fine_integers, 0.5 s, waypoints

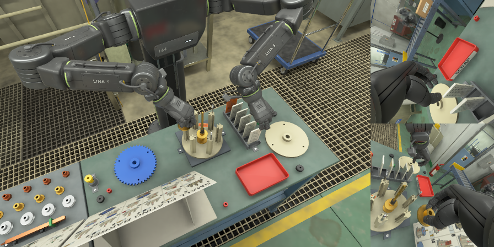R 462 -133 248, 0 -1 -100, 72 69 -1, 12, tips 12 26 105, 20 49 106, 6 52 106, -8 36 47, -18 35 43. L 540 130 156, 1 31 -95, -100 4 0, 17, tips 13 -24 104, 20 -54 105, 5 -54 105, -8 -34 56, -18 -33 50. Base. Camera 837 -281 824, -53 21 -82, 44 90 -6
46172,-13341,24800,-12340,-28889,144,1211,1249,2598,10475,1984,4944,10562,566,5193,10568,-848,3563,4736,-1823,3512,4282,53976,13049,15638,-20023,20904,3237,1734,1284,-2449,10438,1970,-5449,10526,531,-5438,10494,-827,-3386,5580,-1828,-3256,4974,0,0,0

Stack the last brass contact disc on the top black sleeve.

43406,-4831,24334,-11477,-29262,13,0,1348,3851,10128,1871,4347,10363,531,4566,10328,-879,3507,4708,-1795,3510,4274,53955,13123,15630,-20022,20909,3233,1703,1290,-2401,10437,2000,-5384,10523,533,-5432,10475,-851,-3385,5577,-1815,-3256,4961,7,21,3
